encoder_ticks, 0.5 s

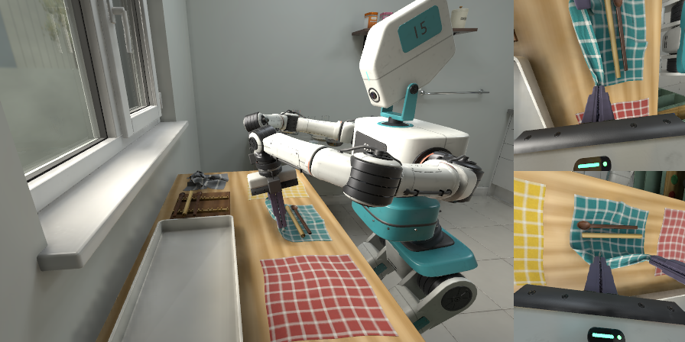R joints 97 28 -84 88 -67 91 -115, 444 -58 76, -19 26 -95, 8 97 24, 2. L joints 104 28 -94 89 -67 96 -27, 437 110 67, -20 -3 -98, -98 -1 20, 2. Torso joints 213. Base. Camera 561 803 485, -7 -94 -34, -100 8 -1
3148,2371,1088,3050,1282,3087,739,2,3227,2369,977,3062,1286,3145,1737,2,213,0,0,2048

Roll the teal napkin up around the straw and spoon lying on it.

3110,2287,1069,2835,1302,3140,597,3,3177,2296,962,2868,1298,3189,1622,3,212,0,0,2048
